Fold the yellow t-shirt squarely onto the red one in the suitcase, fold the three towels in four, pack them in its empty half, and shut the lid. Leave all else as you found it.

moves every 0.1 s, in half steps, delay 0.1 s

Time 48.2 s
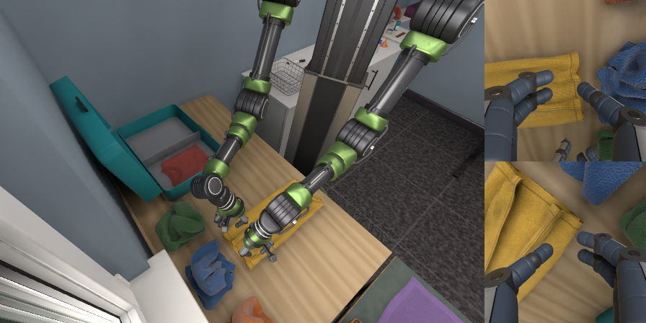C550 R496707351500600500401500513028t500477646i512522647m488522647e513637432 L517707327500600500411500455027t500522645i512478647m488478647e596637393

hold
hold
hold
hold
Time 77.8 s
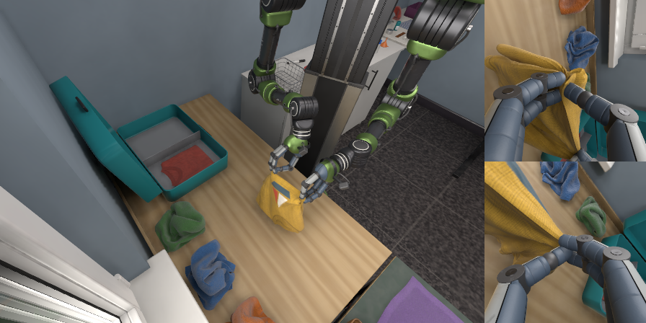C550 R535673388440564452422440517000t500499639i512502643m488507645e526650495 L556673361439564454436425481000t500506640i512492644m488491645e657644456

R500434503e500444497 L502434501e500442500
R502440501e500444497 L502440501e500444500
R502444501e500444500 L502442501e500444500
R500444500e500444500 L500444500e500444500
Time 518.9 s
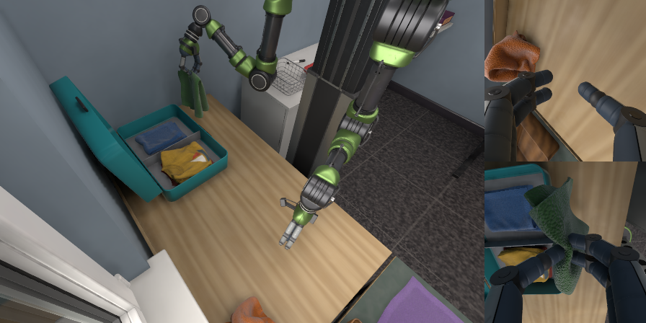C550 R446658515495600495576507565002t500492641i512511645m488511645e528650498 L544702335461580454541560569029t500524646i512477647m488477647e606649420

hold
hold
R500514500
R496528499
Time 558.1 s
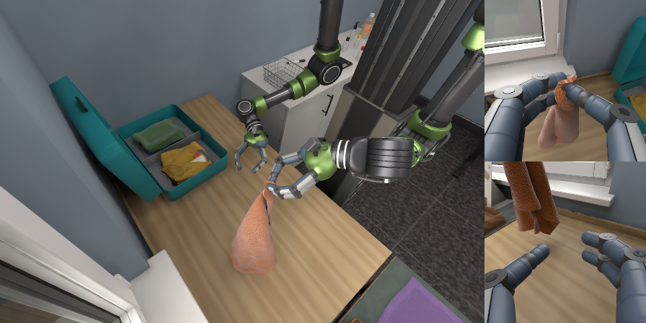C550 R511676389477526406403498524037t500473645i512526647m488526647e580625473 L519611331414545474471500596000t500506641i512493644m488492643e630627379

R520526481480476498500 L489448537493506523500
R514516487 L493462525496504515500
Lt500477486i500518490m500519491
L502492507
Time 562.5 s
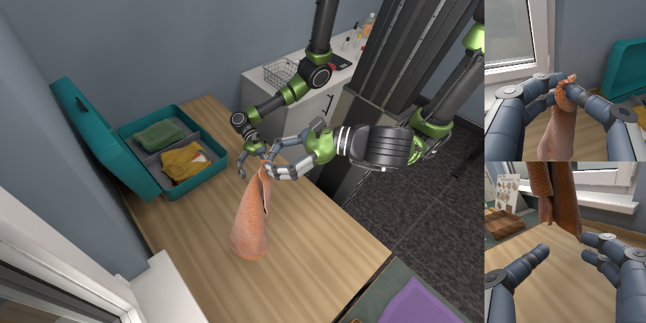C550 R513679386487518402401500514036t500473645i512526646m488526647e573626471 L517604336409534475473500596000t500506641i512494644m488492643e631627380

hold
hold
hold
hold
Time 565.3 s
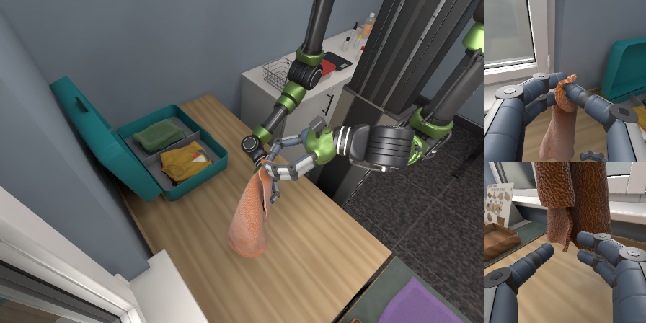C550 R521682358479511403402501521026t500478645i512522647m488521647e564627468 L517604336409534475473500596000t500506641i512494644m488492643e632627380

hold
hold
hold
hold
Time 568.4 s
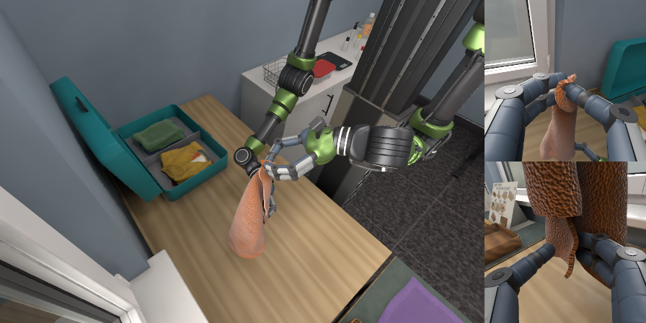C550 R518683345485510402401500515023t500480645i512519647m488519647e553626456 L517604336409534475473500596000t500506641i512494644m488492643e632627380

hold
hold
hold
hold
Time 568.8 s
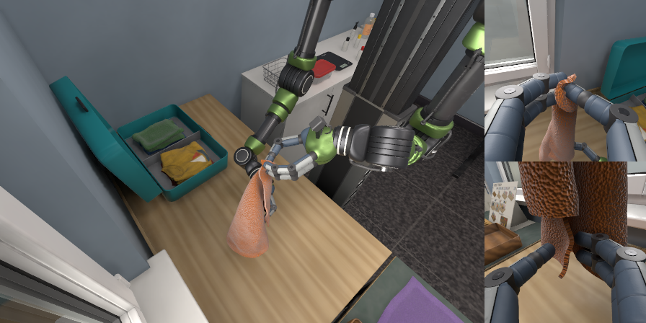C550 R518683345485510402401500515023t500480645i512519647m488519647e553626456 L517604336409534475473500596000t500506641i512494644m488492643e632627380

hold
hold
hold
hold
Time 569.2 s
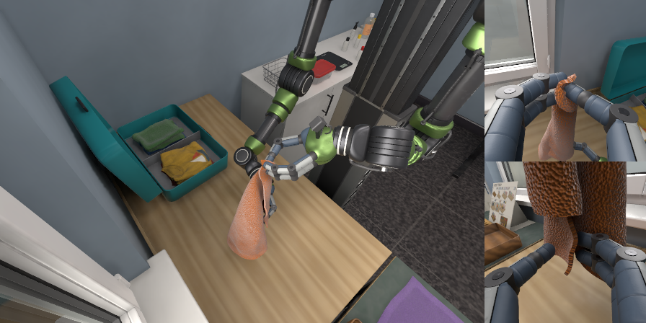C550 R518683345485510402401500515023t500480645i512519647m488519647e553626456 L517604336409534475473500596000t500506641i512494644m488492643e632627380

hold
hold
hold
hold
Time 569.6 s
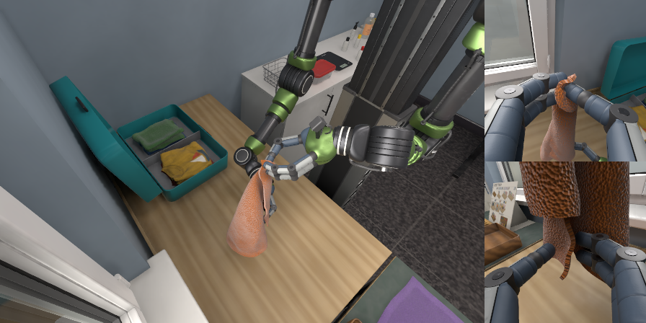C550 R518683345485510402401500515023t500480645i512519647m488519647e553626456 L517604336409534475473500596000t500506641i512494644m488492643e632627380

hold
hold
hold
hold
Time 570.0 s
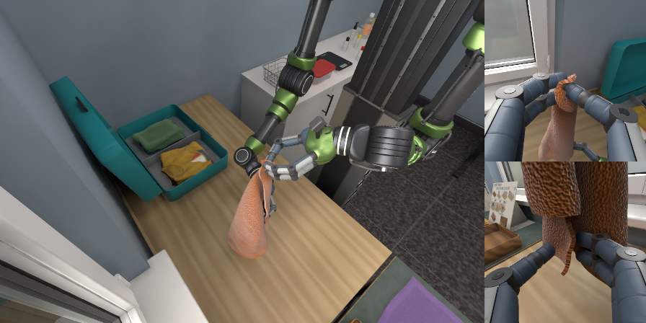C550 R518683345485510402401500515023t500480645i512519647m488519647e553626456 L517604336409534475473500596000t500506641i512494644m488492643e632627380

hold
hold
hold
hold
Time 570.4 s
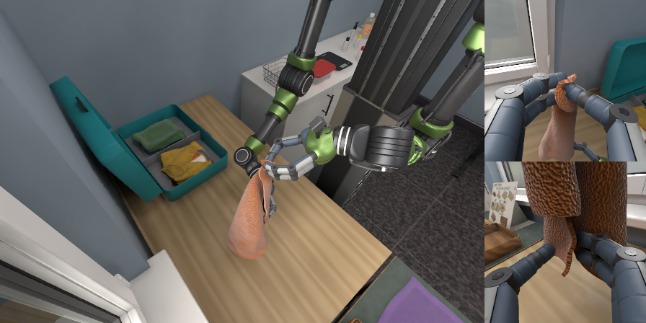C550 R518683345485510402401500515023t500480645i512519647m488519647e553626456 L517604336409534475473500596000t500506641i512494644m488492643e632627380

hold
hold
hold
hold
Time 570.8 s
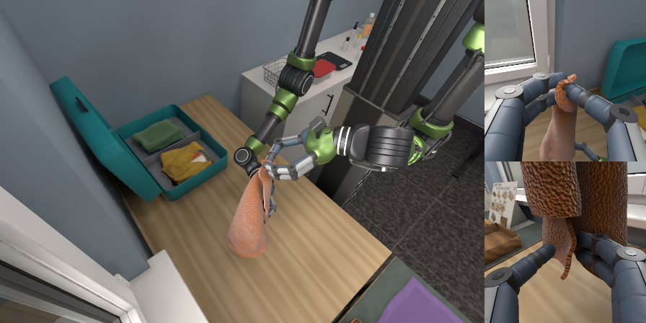C550 R518683345485510402401500515023t500480645i512519647m488519647e553626456 L517604336409534475473500596000t500506641i512494644m488492643e632627380

hold
hold
hold
hold
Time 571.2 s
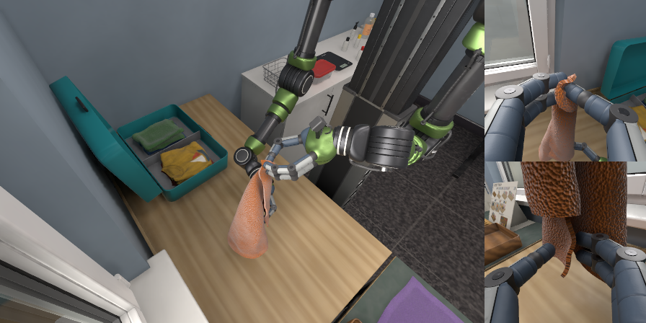C550 R518683345485510402401500515023t500480645i512519647m488519647e553626456 L517604336409534475473500596000t500506641i512494644m488492643e632627380

hold
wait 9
Rt500505500i500494500m500494500
hold
Rt500505500i500494500m500494500
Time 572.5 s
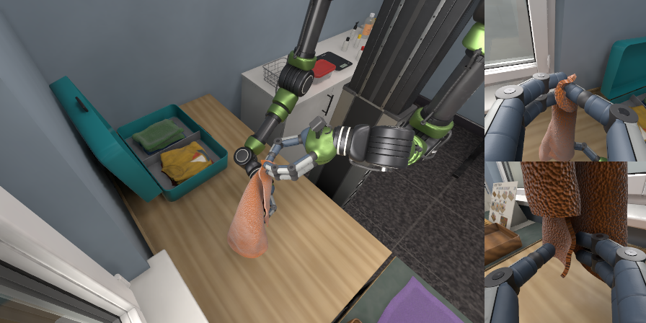C550 R518683345485510402401500515019t500482645i512517647m488517647e553626456 L517604336409534475473500596000t500506641i512494644m488492643e632627380

Rt500505500i500494499m500494499
Rt500505500i500494500m500494500
Rt500505500i500494500m500494500
Rt500505500i500495500m500495500
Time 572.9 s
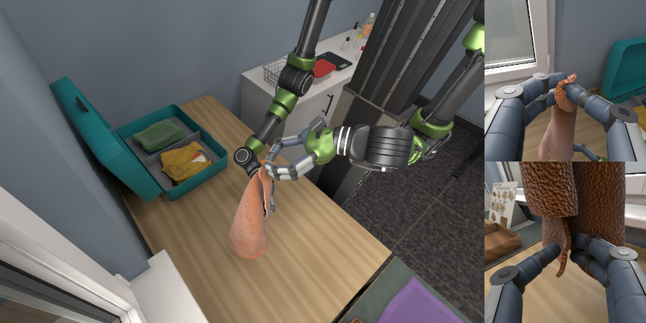C550 R518683345485510402401500515006t500488645i512510647m488510647e553626456 L517604336409534475473500596000t500506641i512494644m488492643e632627380

Rt500505500i500494500m500494500
Rt500505500i500494500m500494500
Rt500505500i500494500m500494500
Ri500494499m500493499
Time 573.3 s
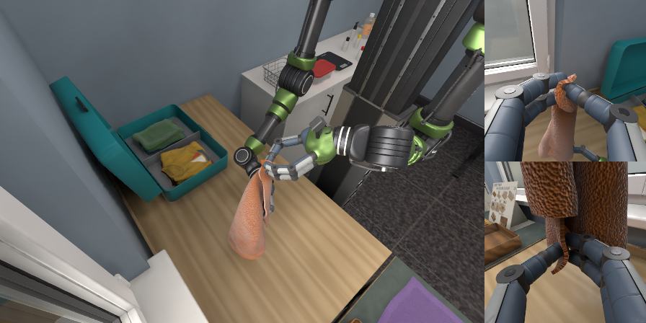C550 R518683345485510402401500515000t500490647i512506648m488506648e553626456 L517604336409534475473500596000t500506641i512494644m488492643e632627380

Rt500516492i500486493m500487493
Rt500529483i500476487m500477487
Rt500536474i500470481m500470481
Rt500535476m500472483
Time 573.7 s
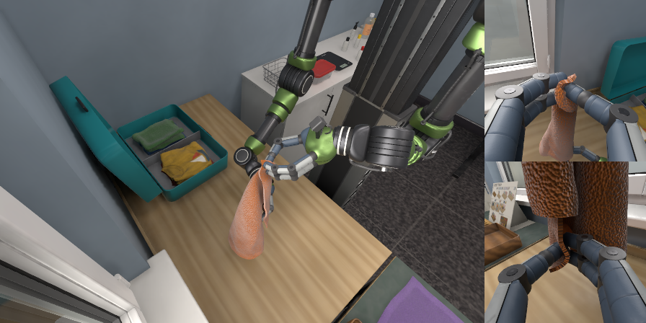C550 R518683345485510402401500515000t500492646i512504648m488504647e553626456 L517604336409534475473500596000t500506641i512494644m488492643e632627380

hold
Rt500533477i500472483
hold
hold
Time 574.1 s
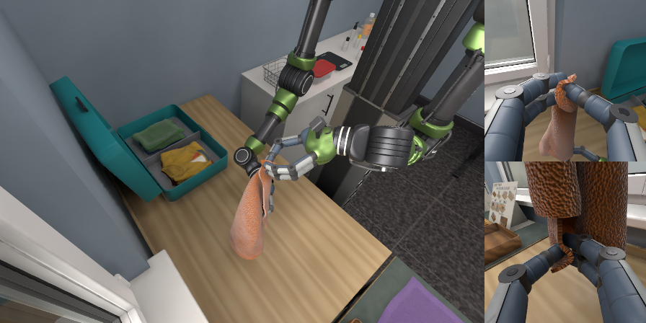C550 R518683345485510402401500515000t500493645i512503647m488503647e553626456 L517604336409534475473500596000t500506641i512494644m488492643e632627380

hold
hold
hold
hold
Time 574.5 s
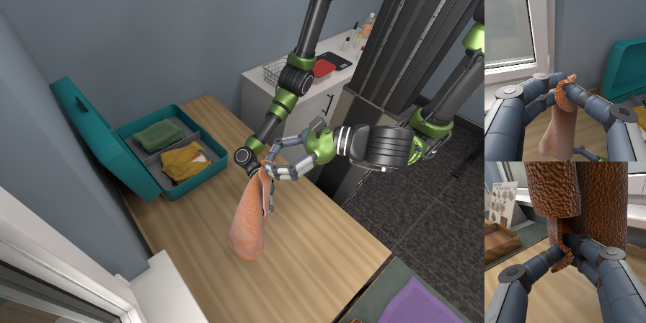C550 R518683345485510402401500515000t500493645i512503647m488503647e553626456 L517604336409534475473500596000t500506641i512494644m488492643e632627380

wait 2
R495492509504500501500 L502498501
R489486516505500504500 L504500499
R482478526510502507500 L507500498499500498500
R476472533514504510500 L509502496
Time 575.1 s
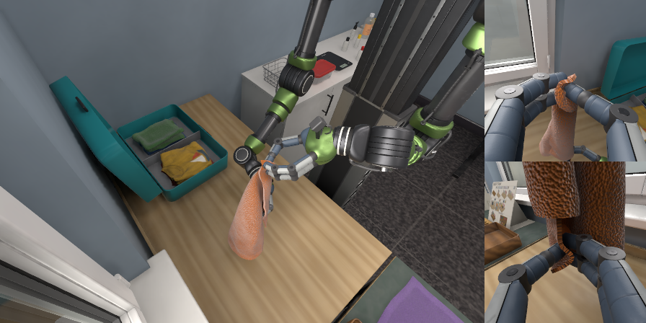C550 R517682346485512402401499515000t500493645i512503647m488503647e555626458 L517604336409534475473500596000t500506641i512494644m488492643e632627380

R473468536518504511500 L509500496
R471466537517504513500 L510502495501498498500
R470466539517504513500 L510502495501498498500
R470466539517504513500 L510502495
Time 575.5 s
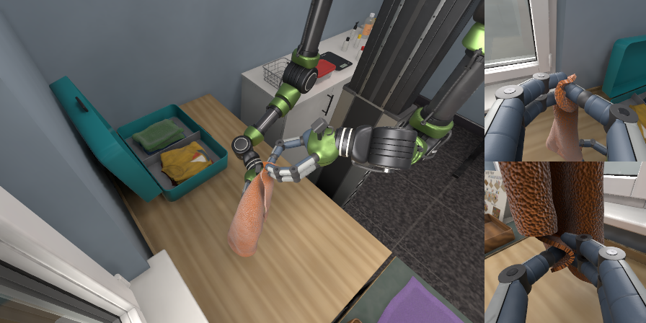C550 R512678352482520404402491516000t500493645i512503647m488503647e560627464 L519604335410535474473500596000t500506641i512494644m488492643e632627380

R469466541518504511500 L510502495499500498500
R470466539518504511500 L510502495499500498500
R470466539518504511500 L510502495499498496500
R470464539517504513500 L512502495
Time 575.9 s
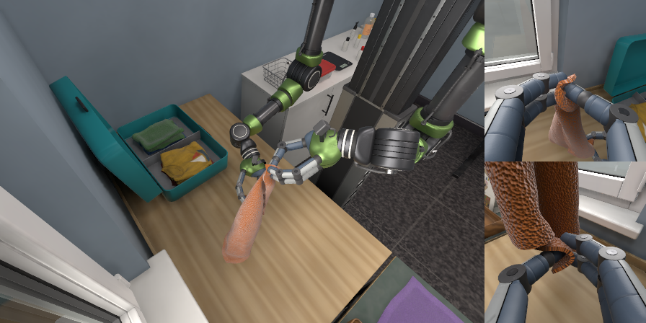C550 R507673358479528406403483517000t500493645i512503647m488503647e564627468 L520605334411537474472501596000t500506641i512494644m488492643e632627381

R470464539517504513500 L512502495
R470466539517504513500 L512504493499500498500
R470464539519504514500 L512508493499500496500
R472464538521504514500 L513514491499498496500
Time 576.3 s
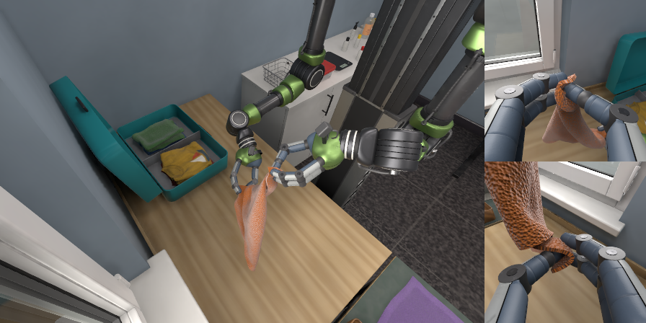C550 R502668364475535410405475517000t500493645i512503647m488503647e567627470 L522606333412538473472502596000t500506641i512494644m488492643e632627381

R472464538525504515500 L515522490500498494500
R475462536526506518500 L518530488498496491500
R475460536528506518500 L520536487499496489500
R475460535529506521500 L521542485499496489500
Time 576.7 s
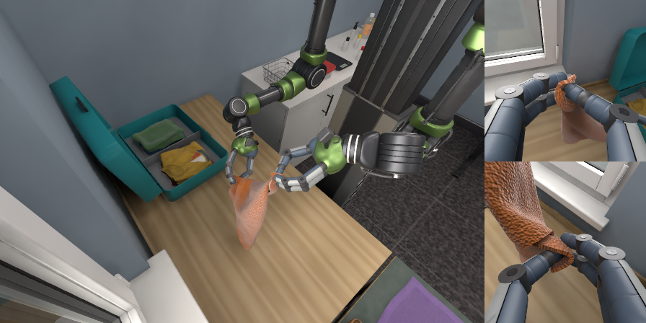C550 R497662370469544416408465515000t500494645i512503647m488503647e568627471 L524609331413541472470503595000t500506641i512494644m488492643e633627382

R475460536529506521500 L521544485499496489500
R475460536529508521500 L521546485499496489500
R475460536529508521500 L521544485499496487500
R475460535529506521500 L521544485499496487500
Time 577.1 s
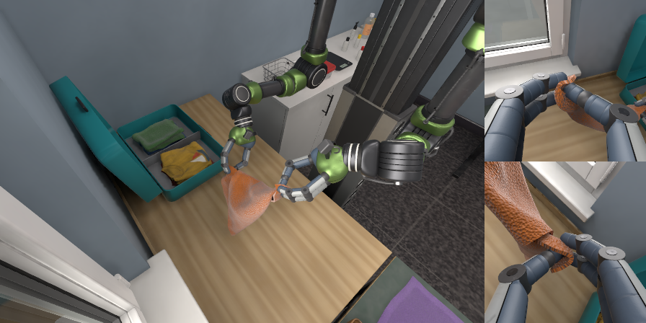C550 R493656376461553425413453512000t500494645i512503647m488503647e569626471 L527617328417546470468505595000t500506641i512494644m488492644e634627384

R476462533529506521500 L520544487499496487500
R479464531528506518500 L520546487499496489500
R482470528526506518500 L520548489499496489500
R485474525525506515500 L517550492499496489500
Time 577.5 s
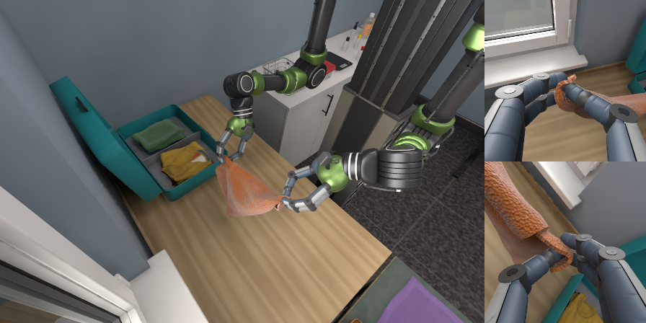C550 R489651381453559435419442506000t500494645i512503647m488503647e567627470 L530624326421551468467508594000t500506641i512494644m488492644e635626385

R490480520521504514500 L516552496499496487500
R493486519519504514500 L513554498498496487500
R496490515517504513500 L513554499498496487500
R496492515518504511500 L512556501498496487500
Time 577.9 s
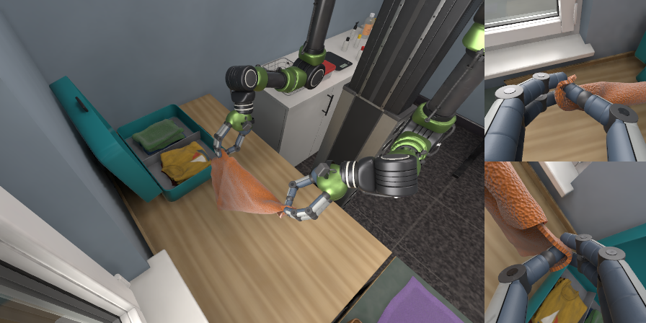C550 R487648385447563443424435501000t500494645i512503647m488503647e566627470 L532633324425556466466510593000t500506641i512494644m488492644e637626387

R496490513518504511500 L512554501499496487500
R496490513518504511500 L510552501499496487500
R499492512514502510500 L508546500499496489500
R499494510512502508500 L508538500498498491500
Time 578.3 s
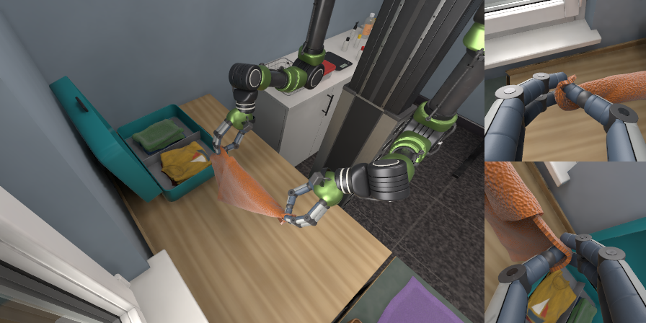C550 R486647387441564450428431496000t500494645i512503647m488503647e566627469 L534642324430561464464513592000t500506641i512494644m488492644e638626388

L508526502500498494500
R500496506 Lm500520490
L504504501
hold
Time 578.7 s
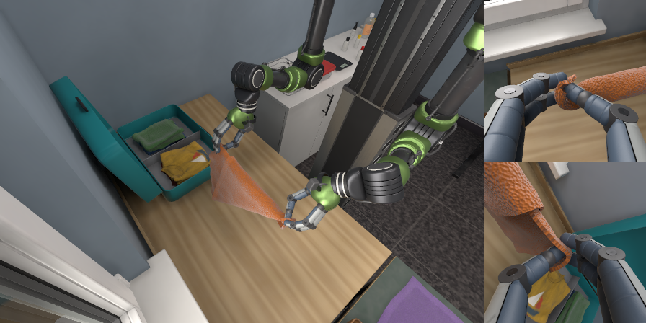C550 R486646388440565453429429493000t500494645i512503647m488503647e565627469 L534646324432563463464515592000t500506641i512494644m488492644e639626388

hold
hold
hold
hold
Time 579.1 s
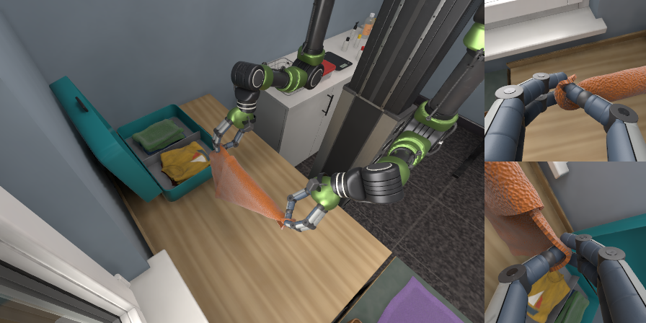C550 R485646388440565454430429493000t500494645i512503647m488503647e565627469 L534646324432564463464515592000t500506641i512494644m488492644e639626388

hold
hold
hold
hold
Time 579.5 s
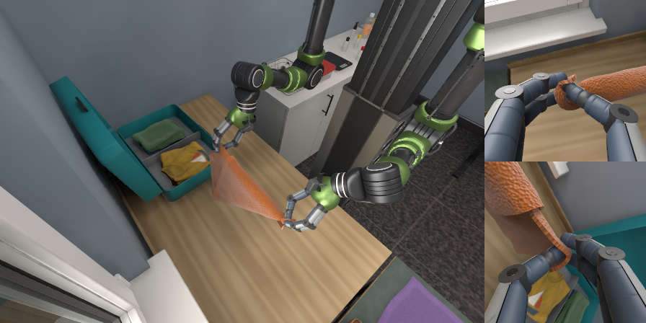C550 R485646388440565453430429493000t500494645i512503647m488503647e565627469 L534646324432564463464515592000t500506641i512494644m488492644e639626388

hold
hold
hold
hold
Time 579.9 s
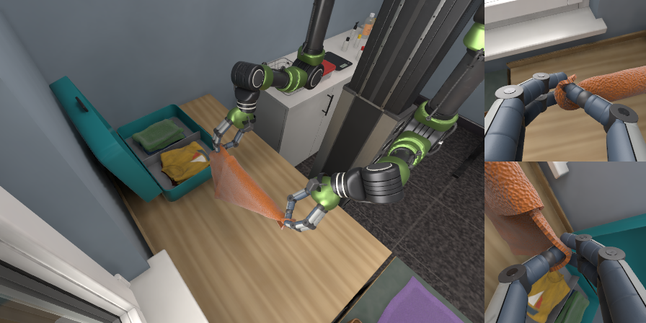C550 R485646388440565453429429493000t500494645i512503647m488503647e565627469 L534646324432564463464515592000t500506641i512494644m488492644e639626388

hold
hold
hold
hold
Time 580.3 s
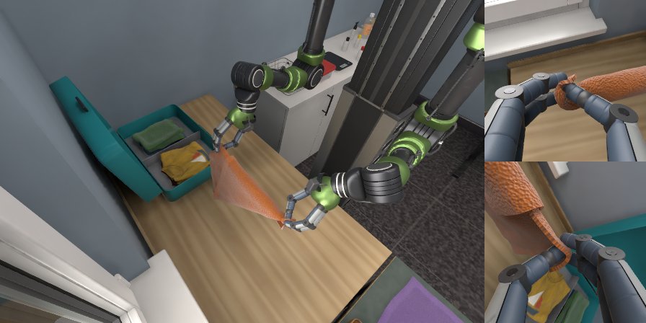C550 R485646388440565453429429493000t500494645i512503647m488503647e565627469 L534646324432564463464515592000t500506641i512494644m488492644e639626388

hold
hold
hold
hold
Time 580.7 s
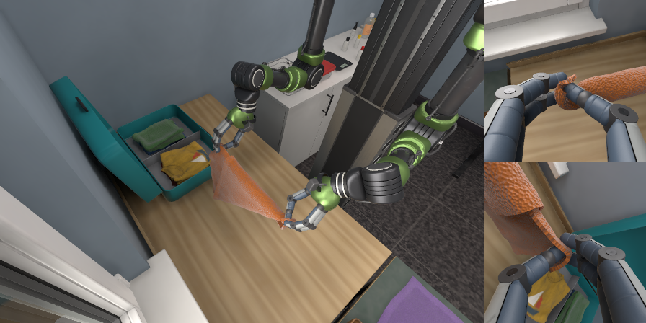C550 R485646388440565453429429493000t500494645i512503647m488503647e565627469 L534646324432564463464515592000t500506641i512494644m488492644e639626388

hold
hold
hold
hold
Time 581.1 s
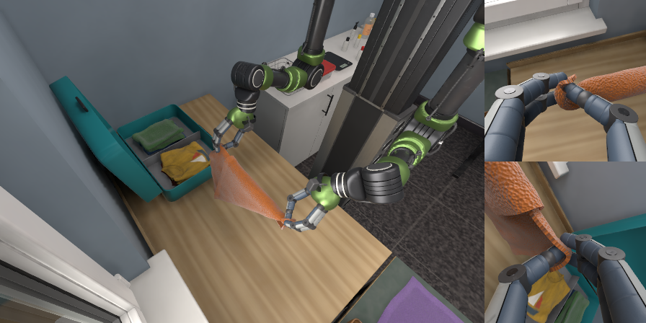C550 R485646388440565453429429493000t500494645i512503647m488503647e565627469 L534646324432564463464515592000t500506641i512494644m488492644e639626388

hold
hold
hold
R503484497500496506500 L501508504499500502500
R505470491499490510500 L497516510
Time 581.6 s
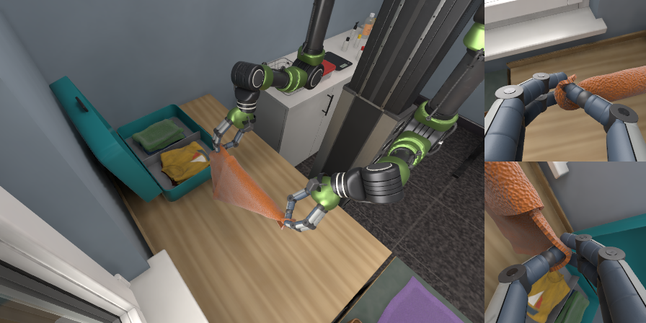C550 R485646388440565453430429493000t500494645i512503647m488503647e565627469 L534646324432564463464515592000t500506641i512494644m488492644e639626388

R508454488499484518500 L496528513498500506500
R509444484500478523500 L495532517496502507500
R511436482500474527500 L494538519495502509500
R512432481500472529500 L492540521495502509500
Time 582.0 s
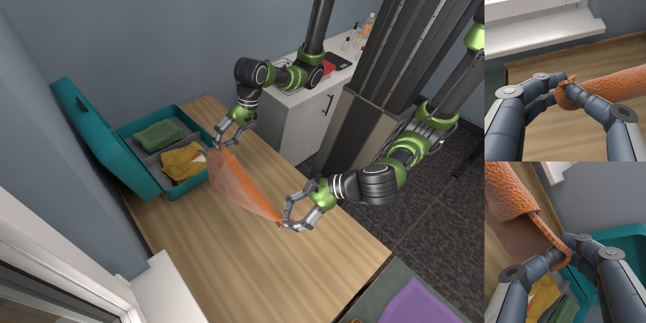C550 R486639386438559448437423488000t500494645i512503647m488503647e565627469 L533650326430561463463514592000t500506641i512494644m488492644e641625390

R512428479500470529500 L491542523495500509500
R510428478500470529500 L491544523498500508500
R512430474500470529500 L488544526498500508500
R514432473499472531500 L485542531497502510500
